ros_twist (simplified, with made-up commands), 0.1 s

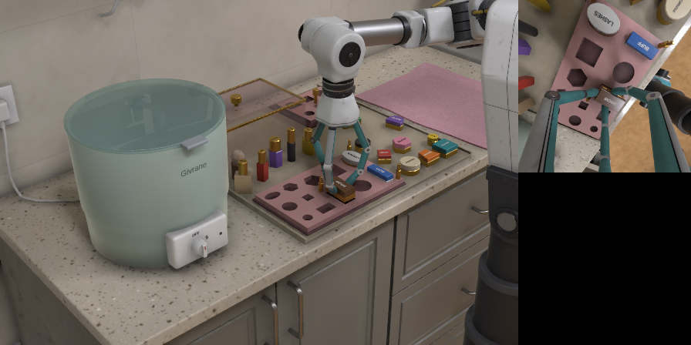R 401 -32 47, 0 0 -100, -98 18 0, 29, tips 0 -20 198, 18 11 199, -18 11 199. Base. Camera -387 1062 879, 58 -63 -51, -75 -66 -4

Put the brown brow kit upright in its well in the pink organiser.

twist: {linear: {x: 0.000, y: 0.003, z: -0.019}, angular: {x: 0.00, y: 0.00, z: 0.00}}
gripper: {position: 0.014}
thumb: {thumb_x: 0.000, thumb_y: 0.000, thumb_z: 0.000}
index: {index_x: 0.000, index_y: 0.000, index_z: 0.000}
middle: {middle_x: 0.000, middle_y: 0.000, middle_z: 0.000}
cmd_vel: {linear: {x: 0.000, y: 0.000}, angular: {z: 0.00}}
